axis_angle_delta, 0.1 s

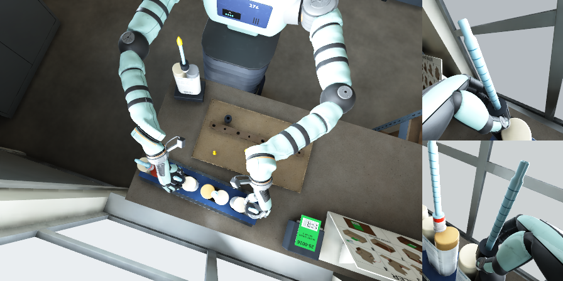R 713 -22 251, -4 47 -88, 100 9 0, 27, tips 13 19 105, 18 59 106, 3 59 106. L 728 221 251, 41 -24 -88, -51 -86 0, 27, tips 13 -19 105, 18 -59 106, 3 -59 105. Base. Camera 721 90 1061, -20 -7 -98, -31 95 0

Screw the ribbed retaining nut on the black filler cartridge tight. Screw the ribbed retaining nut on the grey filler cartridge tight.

right rotation: -0.01 0.06 -1.00 0.7; gripper: 1.0; thumb: 0.1 1.8 -0.5; index: -0.1 -1.1 -0.3; middle: 0.0 -0.5 -0.3
left position: 0.0 0.0 0.0; rotation: 0.00 0.04 -1.00 0.8; gripper: 1.0; thumb: 0.1 -1.8 -0.6; index: -0.1 1.0 -0.3; middle: 0.0 0.3 -0.2
base: 0.0 0.0 0.0
